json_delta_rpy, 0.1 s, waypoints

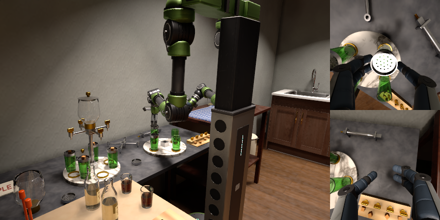R 409 -250 173, 48 13 -87, 26 -96 0, 34, tips 0 -26 146, 12 25 147, -12 25 146. L 438 32 140, 1 2 -100, 65 -76 -1, 50, tips 0 33 145, 12 -35 147, -12 -34 147. Base. Camera -645 1049 608, 68 -70 -23, -71 -70 2

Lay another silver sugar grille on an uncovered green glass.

{"right": {"position": {"x": 0.0, "y": 0.1, "z": 0.1}, "rotation": {"roll": 0.0, "pitch": 0.4, "yaw": 0.4}, "grip": 0.28, "thumb": {"thumb_x": 0.0, "thumb_y": -0.6, "thumb_z": -0.7}, "index": {"index_x": 0.0, "index_y": 0.2, "index_z": 0.3}, "middle": {"middle_x": 0.0, "middle_y": 0.7, "middle_z": 0.1}}, "left": {"position": {"x": 0.3, "y": 0.2, "z": -10.9}, "rotation": {"roll": 0.2, "pitch": 0.1, "yaw": 0.0}, "grip": 0.28, "thumb": {"thumb_x": 0.0, "thumb_y": -11.4, "thumb_z": -2.6}, "index": {"index_x": 0.0, "index_y": 9.8, "index_z": -2.2}, "middle": {"middle_x": 0.0, "middle_y": 8.8, "middle_z": -2.0}}, "base": {"forward": -0.1, "left": 0.3, "turn_left": 0.0}}
